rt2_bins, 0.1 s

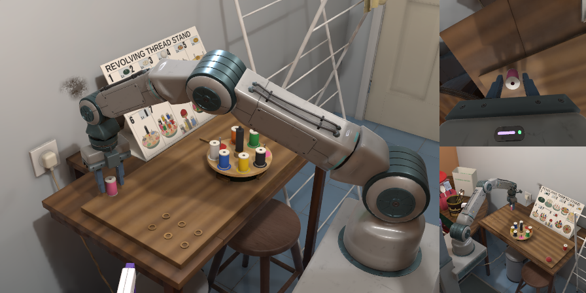R 721 71 831, 0 -1 -100, -40 -92 1, 42. Camera -14 781 1580, 42 -73 -54, -86 -50 0

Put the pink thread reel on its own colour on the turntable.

0 128 128 128 128 128 128 250
